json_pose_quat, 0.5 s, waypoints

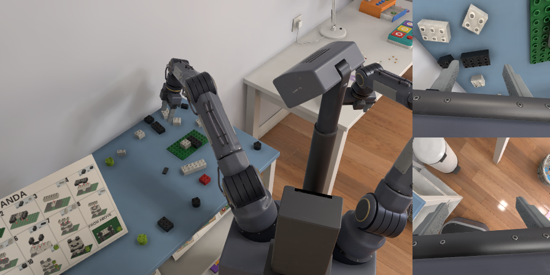R 509 -82 219, 37 13 -92, 33 -95 -1, 110. L 455 628 83, -19 25 -95, -78 -63 -1, 71. Base. Camera -766 27 1193, 69 24 -68, 30 -95 -3
{"right": {"position": [0.509, -0.082, 0.219], "rotation": [0.036, -0.967, -0.161, -0.195], "gripper": 0.110}, "left": {"position": [0.455, 0.628, 0.083], "rotation": [0.075, -0.892, 0.423, 0.142], "gripper": 0.071}, "base": [0.000, 0.000, 0.000]}

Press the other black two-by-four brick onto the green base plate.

{"left": {"position": [0.436, 0.671, 0.056], "rotation": [-0.001, -0.957, 0.290, 0.003], "gripper": 0.074}}
